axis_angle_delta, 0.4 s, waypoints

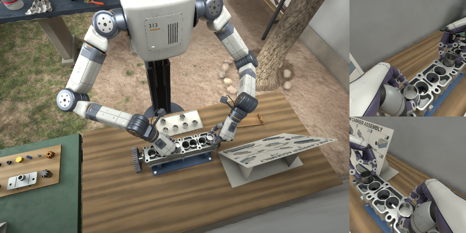R 522 -70 176, -16 48 -86, 95 31 0, 17, tips 15 24 124, 15 68 125, 7 45 63, -10 43 56, -22 42 51. L 533 102 175, -22 -45 -87, -90 44 0, 16, tips 15 -26 124, 14 -69 125, 6 -45 63, -10 -43 56, -22 -42 51. Base. Camera 787 -171 950, -46 16 -87, 31 95 1

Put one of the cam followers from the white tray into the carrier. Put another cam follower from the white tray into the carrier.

right position: 0.0 0.0 -0.8; rotation: -0.71 0.02 0.71 0.4; gripper: 0.2; thumb: 0.1 1.3 -0.3; index: 0.2 -1.3 -0.3; middle: 0.0 0.0 0.0; ring: 0.0 0.0 0.0; little: 0.1 -0.1 0.1
left position: 0.0 0.0 -0.8; rotation: -0.82 0.27 0.50 0.3; gripper: 0.1; thumb: 0.0 -1.3 -0.4; index: 0.2 1.4 -0.3; middle: 0.0 0.1 0.1; ring: 0.0 0.0 0.0; little: 0.1 0.1 0.1
base: 0.0 0.0 0.0
